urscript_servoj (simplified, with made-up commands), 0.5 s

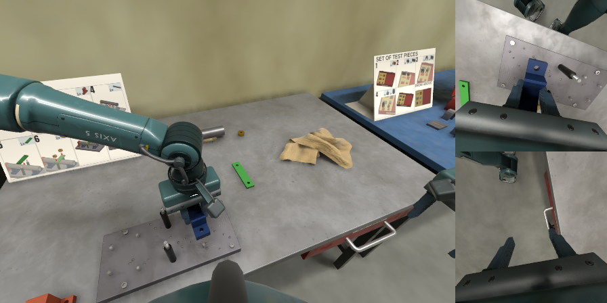R joints 13 111 -25 128 -80 69 -76, 298 -400 969, 0 0 -100, 96 27 0, 70. L joints 105 27 -114 118 -86 70 -67, 359 74 924, 1 1 -100, -42 91 1, 32. Torso joints 400. Base. Head 0 41. Camera 114 0 1335, 75 0 -66, 0 -100 0
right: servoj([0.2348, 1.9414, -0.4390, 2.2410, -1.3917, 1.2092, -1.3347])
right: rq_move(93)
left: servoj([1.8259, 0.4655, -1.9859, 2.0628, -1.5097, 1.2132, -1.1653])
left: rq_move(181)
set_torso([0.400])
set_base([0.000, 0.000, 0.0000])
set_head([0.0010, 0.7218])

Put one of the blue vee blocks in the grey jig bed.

right: servoj([0.2355, 1.9421, -0.4429, 2.2424, -1.3939, 1.2057, -1.3343])
left: servoj([1.7369, 0.4379, -2.0464, 2.0309, -1.6211, 1.1534, -1.2260])
left: rq_move(254)
set_torso([0.401])
